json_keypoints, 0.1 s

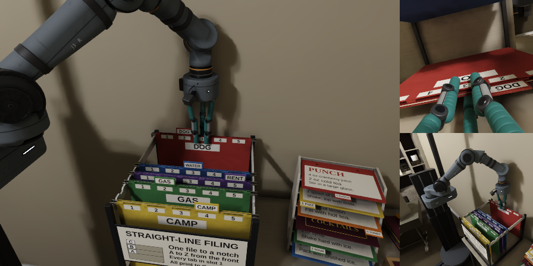R 504 379 270, 0 0 -100, -87 -49 0, 20. Camera 611 -329 674, -14 87 -47, 99 15 -2
{"arm": {"points": [504.5, 379.0, 390.2, 521.9, 388.7, 270.1, 486.6, 368.8, 270.3]}}

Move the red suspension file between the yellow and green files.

{"arm": {"points": [503.3, 364.2, 431.3, 517.6, 372.3, 311.3, 488.9, 356.1, 311.3]}}
